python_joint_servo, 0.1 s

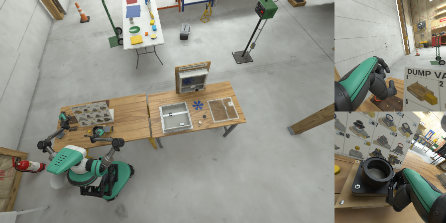R joints 132 37 -109 133 62 -76 113, 458 -27 65, 11 16 -98, 99 -15 9, 0, tips 16 35 105, 19 54 108, 7 44 67, -10 42 60, -22 40 54. L joints 108 63 -70 120 26 -102 99, 593 325 272, 67 18 -72, -38 -75 -54, 13, tips 17 -27 106, 17 -67 108, 7 -44 74, -10 -40 66, -21 -39 60. Torso joints 156. Base. Camera -25 -989 1757, 44 10 -89, 10 -99 -7
right.servo_j([2.311, 0.649, -1.901, 2.317, 1.080, -1.333, 1.968])
right.gripper.move(0.000)
right.move_thumb(0.016, 0.035, 0.105)
right.move_index(0.019, 0.054, 0.108)
right.move_middle(0.007, 0.044, 0.067)
right.move_ring(-0.010, 0.042, 0.060)
right.move_little(-0.022, 0.040, 0.054)
left.servo_j([1.888, 1.102, -1.222, 2.089, 0.449, -1.778, 1.734])
left.gripper.move(0.013)
left.move_thumb(0.017, -0.027, 0.106)
left.move_index(0.017, -0.067, 0.108)
left.move_middle(0.007, -0.044, 0.074)
left.move_ring(-0.010, -0.040, 0.066)
left.move_little(-0.021, -0.039, 0.060)
torso.move(0.156)
base.move(0.000, 0.000, 0.000)

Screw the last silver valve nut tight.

right.servo_j([2.302, 0.649, -1.914, 2.314, 1.066, -1.328, 1.972])
right.gripper.move(0.005)
right.move_thumb(0.017, 0.029, 0.106)
right.move_index(0.018, 0.062, 0.108)
right.move_middle(0.007, 0.043, 0.069)
right.move_ring(-0.010, 0.041, 0.062)
right.move_little(-0.021, 0.040, 0.056)
left.servo_j([1.888, 1.097, -1.223, 2.082, 0.448, -1.777, 1.732])
left.move_thumb(0.017, -0.027, 0.107)
base.move(0.000, 0.000, -0.001)
